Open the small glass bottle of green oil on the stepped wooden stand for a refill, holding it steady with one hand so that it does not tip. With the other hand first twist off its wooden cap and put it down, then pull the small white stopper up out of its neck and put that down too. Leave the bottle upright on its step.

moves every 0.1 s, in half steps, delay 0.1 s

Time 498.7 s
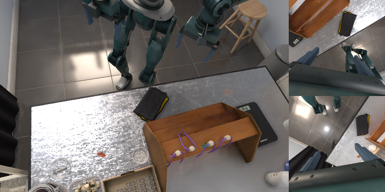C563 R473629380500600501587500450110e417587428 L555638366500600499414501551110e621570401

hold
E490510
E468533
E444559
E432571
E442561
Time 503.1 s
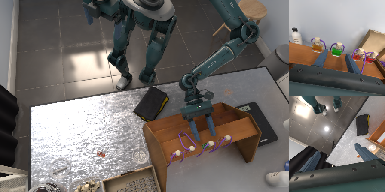C563 R473629380500600501587500450110e417587428 L571668293529526408405501470056e609629389

L510514465
L508508471
L507504480
L503502490
hold
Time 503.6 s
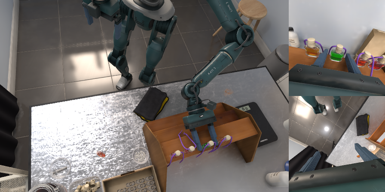C563 R473629380500600501587500450110e417587428 L573671285529526408405501470056e605632388

L500500500
L500500500500500502460
L500500500500500502460
L500500500500500500460
L500500500500500500490
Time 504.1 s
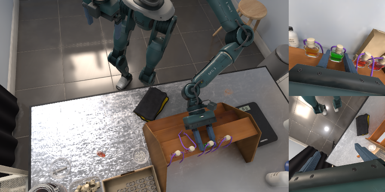C563 R473629380500600501587500450110e417587428 L573671285529526408405500470038e605632387

L500500500500500500490
L500500500500500500490
L500500500500500500490
hold
hold
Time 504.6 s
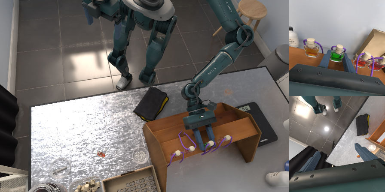C563 R473629380500600501587500450110e417587428 L573671285529526408405500470037e605632387

R502504494500518500495 L500486500e506486496
R505510488500540500483 L500468502
R511518481500562500500 L500442504
R512526473500580500485 L497428514
R514528469500596500500 L488430539
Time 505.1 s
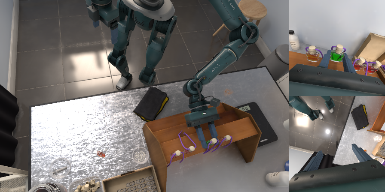C563 R474632377500600501565500424089e418588427 L573662286529526408405500470037e607628387

R514528469500606500485 L478450565500502498500
R514528469498610500500 L463476582500504498500
R514528469498610500486 L447498587500508500500
R514530469498610500500 L425516581500516500500e500510506
R514532471500610500488 L406524570500524498500e488528501
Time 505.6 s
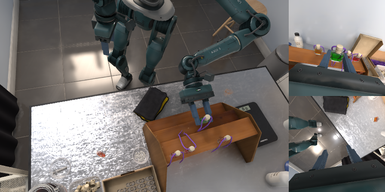C563 R478640368500600501473501404059e425590423 L563654305524526407403500475037e614620390

R512534473500610500500 L391530559500530500500e476546500
R510534475498612500491 L383536555500534500500e472554502
R511534477498610500500 L383540553500534500500e468556502
R511538479500612500495 L383542555500534500500e464558504
R509540481500612500500 L387546557500534500500e462556506
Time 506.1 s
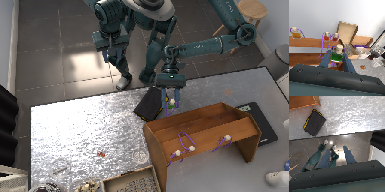C563 R481649362500600501404500473037e433594420 L534663321497526404400500503037e608632390

R507542484498612500497 L391550559500534500500e461554510
R503544488498612500500 L394554563500532500500e459552511
R503544492498610500500 L396554565500530500500e457550513
R502544496500610500500 L398556566500532500500e457546515
R500544498500612500500 L402558568500532500500e457544515
